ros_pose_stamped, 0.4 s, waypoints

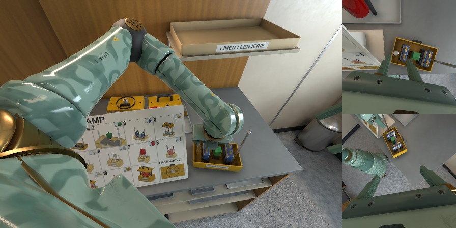R 572 -122 289, -16 48 -87, 95 31 0, 110. L 425 151 150, 25 21 -94, 57 -82 -3, 42. Base. Head 39 46. Camera 106 50 618, 54 44 -72, 63 -78 0
right_pose: {position: {x: 0.5716, y: -0.1220, z: 0.2891}, orientation: {x: -0.568, y: -0.781, z: -0.151, w: 0.210}}
right_gripper: {position: 0.1100}
left_pose: {position: {x: 0.4249, y: 0.1512, z: 0.1497}, orientation: {x: -0.942, y: -0.292, z: -0.155, w: 0.065}}
left_gripper: {position: 0.0423}
base: {forward: 0.0000, left: 0.0000, turn_left: 0.000}
head: {pan: 0.680, tilt: 0.802}

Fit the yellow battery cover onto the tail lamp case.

right_pose: {position: {x: 0.5717, y: -0.1217, z: 0.2891}, orientation: {x: -0.568, y: -0.781, z: -0.151, w: 0.210}}
left_pose: {position: {x: 0.4923, y: 0.2447, z: 0.2183}, orientation: {x: -0.950, y: -0.287, z: -0.085, w: 0.092}}
head: {pan: 0.678, tilt: 0.802}
